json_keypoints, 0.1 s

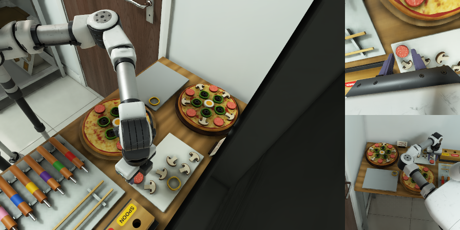R 666 -355 46, 0 0 -100, 70 71 0, 46. Base. Camera 669 -612 674, 17 59 -79, 98 -14 11
{"arm": {"points": [666.6, -355.8, 165.9, 643.0, -378.7, 45.9, 689.2, -331.9, 45.9]}, "base": [0.0, 0.0, 0.000]}

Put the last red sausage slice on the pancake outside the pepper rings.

{"arm": {"points": [666.4, -355.8, 161.9, 643.0, -378.7, 41.9, 689.2, -331.9, 41.9]}, "base": [0.1, 0.1, 0.000]}
